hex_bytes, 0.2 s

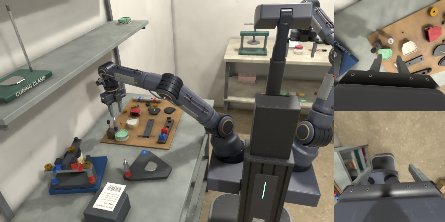R 632 488 1248, 0 100 0, 96 0 -27, 110. L -298 658 1078, 0 100 0, 67 0 74, 42. Base. Camera 799, -4 53 85, 100 7 0

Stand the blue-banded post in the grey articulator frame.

8017F97FF8008008000009598208CE8027EB6C79EC800800800
